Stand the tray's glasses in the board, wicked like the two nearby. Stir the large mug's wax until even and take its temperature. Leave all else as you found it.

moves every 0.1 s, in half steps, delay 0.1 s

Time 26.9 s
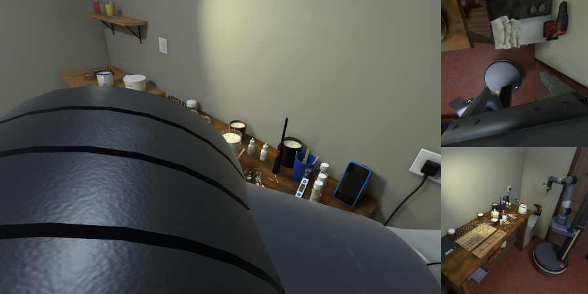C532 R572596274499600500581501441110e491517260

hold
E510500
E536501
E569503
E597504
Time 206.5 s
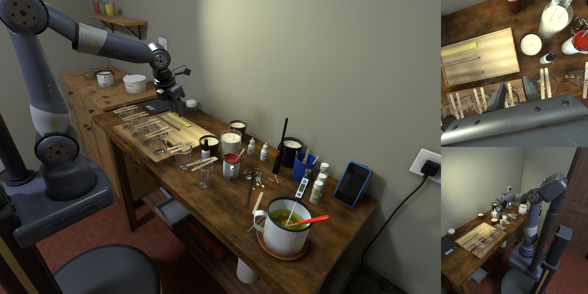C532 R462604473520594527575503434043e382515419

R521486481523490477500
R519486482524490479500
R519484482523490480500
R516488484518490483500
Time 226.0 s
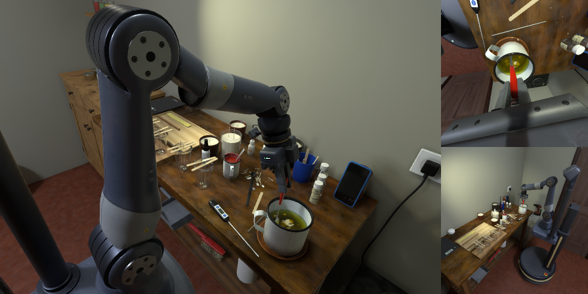C532 R546608374527594479561500580016e470516335

R574500470
R580498519
R548500564
R500500584
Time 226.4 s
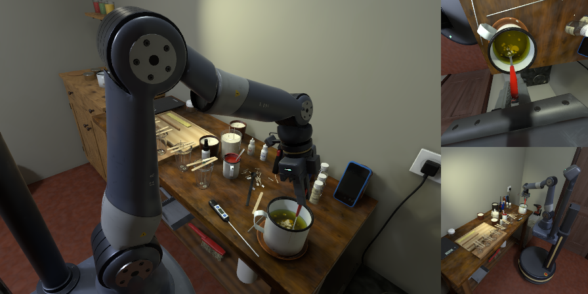C532 R555608363526594479561501579016e476517337

R449498560
R417498519
R425498463
R459500424
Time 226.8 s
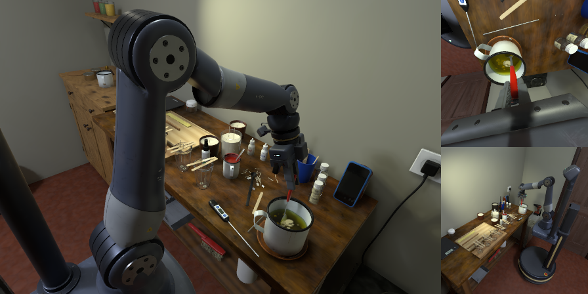C532 R549608377527594479561501580016e475517340

R515500418
R562498442
R582500496
R571500546
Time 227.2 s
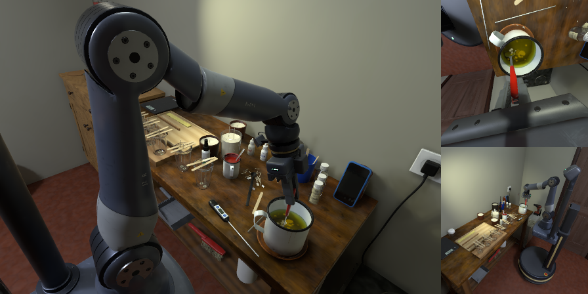C532 R551608362526594480561500579016e471516334

R524500575
R473498578
R435498536
R425500492
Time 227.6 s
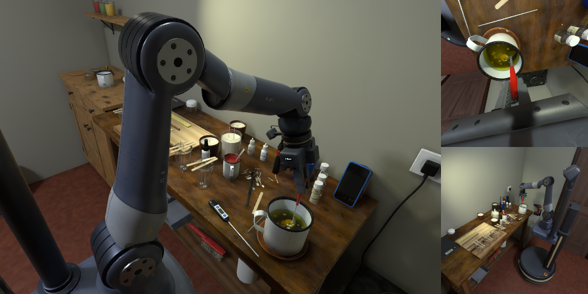C532 R556608376526594479561501579016e479518341

R448500479
hold
hold
hold
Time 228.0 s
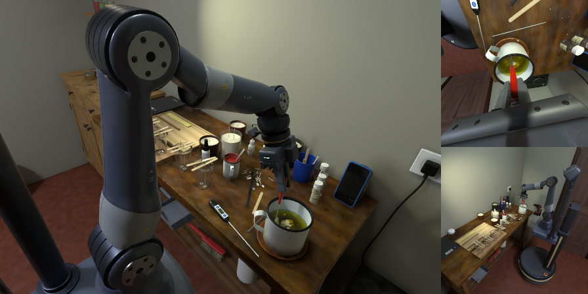C532 R546608374527594479561500580016e471516337

hold
hold
hold
hold
